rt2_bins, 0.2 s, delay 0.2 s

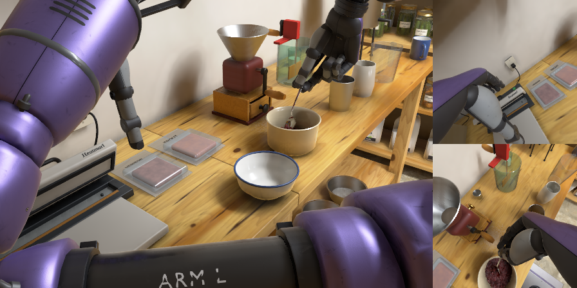R 630 -308 159, 23 63 -74, 18 -78 -61, 0, tips 26 72 216, 40 89 218, 10 89 219, -18 75 98, -38 73 89. L 736 333 248, 0 0 -100, -100 0 0, 168, tips 26 19 216, 37 -182 218, 7 -183 219, -22 -184 213, -49 -181 180. Camera 86 727 613, 57 -65 -50, -77 -64 -3

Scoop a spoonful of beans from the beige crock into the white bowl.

0 130 129 132 124 113 149 255 128 128 128 128 128 128 128 128 128 128 128 128 128 128 128 128 128 128 128 128 128 0 128 128 128 128 128 128 128 128 128 128 128 128 128 128 128
